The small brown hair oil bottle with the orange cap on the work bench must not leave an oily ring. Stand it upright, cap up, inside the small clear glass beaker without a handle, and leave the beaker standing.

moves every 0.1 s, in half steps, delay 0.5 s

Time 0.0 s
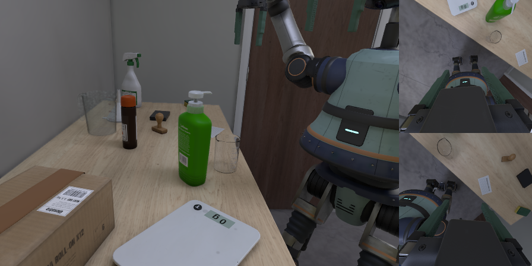C519 R537502475500600500437500578080e573467532 L566492398499600500437500578080e633456387

hold
R490504498499500502500e489506502
R477510494497502503500e472516507
R453522489495502507500e448530508
R427534484491504512500e442534506
R408540479488506515500e452528504
R400544476487506517500
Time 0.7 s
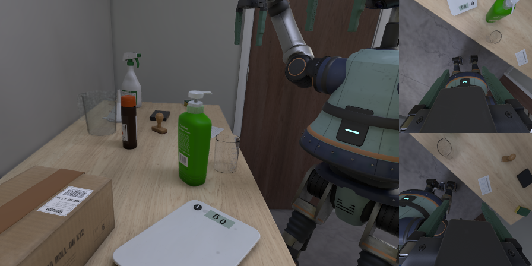C519 R537503475499600500437499578080e573467532 L566492398499600500437500578080e633456386

R398546475489504519500
R396546475489504519500
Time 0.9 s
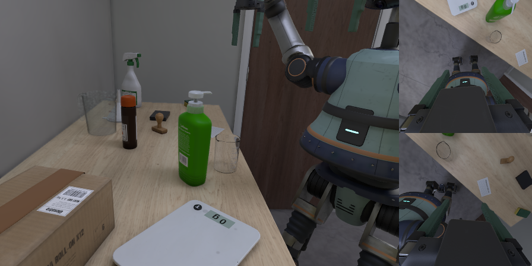C519 R534504474498600499438499578080e570469532 L566492398499600500437499578080e633456386

R398544477487506517500
R398544477487506519500
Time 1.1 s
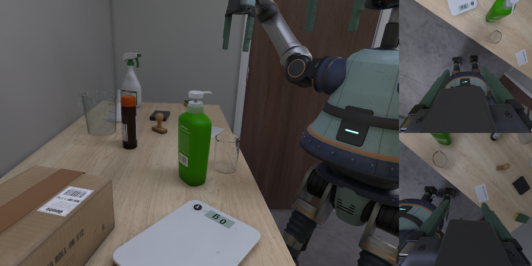C519 R525508472493600495439499579080e564473533 L566492398499600500437500578080e633456387

R396544476487506519500
R394544476487506519500
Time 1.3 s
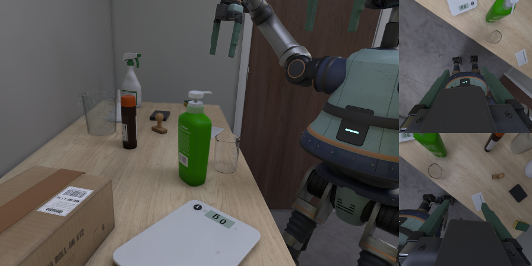C519 R514513470487599491441499581080e559475533 L566492398499600500437499578080e633456386

R394544476487506519500
R396544476487506519500
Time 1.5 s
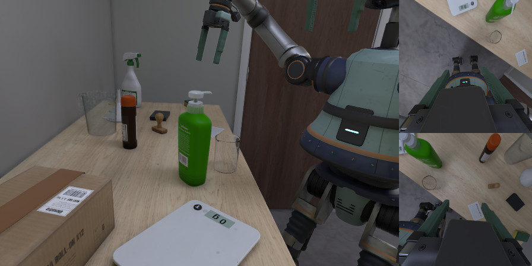C519 R503518467480597488442498582080e555477532 L566493398499600500437500578080e633456386

R396542476487506519500
R396542476489506519500
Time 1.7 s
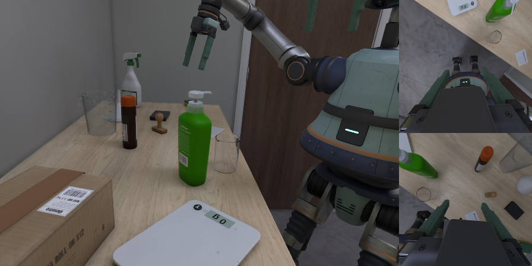C519 R491523465474595484444499583080e551479531 L566492398499600500437500578080e633456386

R410536479489504517500
R432526483491502514500
